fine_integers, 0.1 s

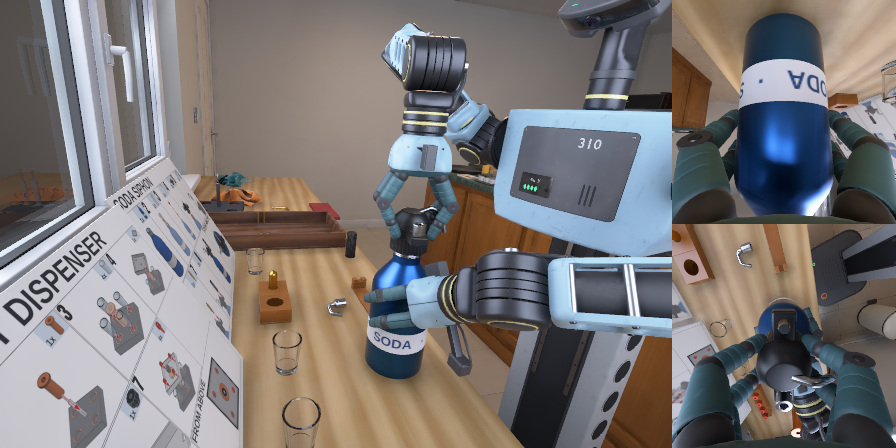R 441 -5 1101, -1 1 -100, -91 42 1, 32, tips 20 -24 129, 19 24 130, -19 25 130, -19 -25 130. L 441 0 970, -7 -82 -56, 100 -9 0, 84, tips 19 50 131, 19 -51 132, -19 -51 132, -19 51 132. Base. Camera 758 378 1253, -43 -85 -31, -90 43 7
44102,-546,110094,16881,-26472,-122,3220,1989,-2393,12912,1857,2447,13008,-1857,2508,13021,-1857,-2539,13042,44100,-22,97024,17160,15712,-9026,8404,1903,4952,13147,1857,-5072,13215,-1857,-5117,13182,-1857,5132,13185,0,0,0

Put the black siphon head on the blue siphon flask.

44308,-466,109858,10211,-29798,-86,1734,1884,895,11227,1907,-2347,9670,-1857,-2331,9676,-1807,2368,9694,44163,9,96722,17153,15784,-9005,6940,1871,289,12210,1757,1534,10921,-1957,1981,10682,-1957,-1568,10890,-8,26,0
